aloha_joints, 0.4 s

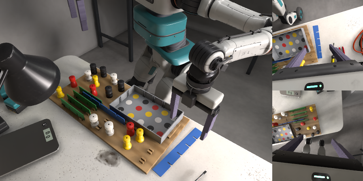R joints 112 11 -88 81 -69 99 -107, 441 -2 300, 0 0 -100, 0 -100 0, 128. L joints 104 104 -99 106 88 -95 17, 297 554 140, 0 0 -100, -25 97 0, 105. Torso joints 303. Base. Camera 637 828 669, -36 -64 -68, -87 49 -1
[1.810, 1.808, -1.726, 1.845, 1.540, -1.664, 0.294, 0.82, 1.962, 0.185, -1.543, 1.419, -1.202, 1.722, -1.872, 1.00, 0.303, 0.000, 0.000, 0.000]

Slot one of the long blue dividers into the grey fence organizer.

[1.731, 1.807, -1.820, 1.846, 1.505, -1.494, 0.300, 0.41, 1.962, 0.185, -1.543, 1.419, -1.202, 1.722, -1.872, 1.00, 0.303, 0.000, 0.000, 0.000]
